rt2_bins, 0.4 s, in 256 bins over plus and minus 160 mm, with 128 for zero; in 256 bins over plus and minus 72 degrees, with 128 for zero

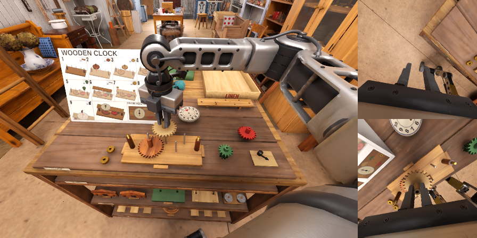R 412 -104 152, 0 0 -100, -77 -64 0, 15. L 413 391 188, 0 0 -100, 4 -100 0, 32. Base. Head -23 45. Camera 115 -31 466, 65 -27 -71, -39 -92 0

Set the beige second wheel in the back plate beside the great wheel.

0 127 128 111 128 128 128 255 128 128 128 128 128 128 181 128 128 128 128 128
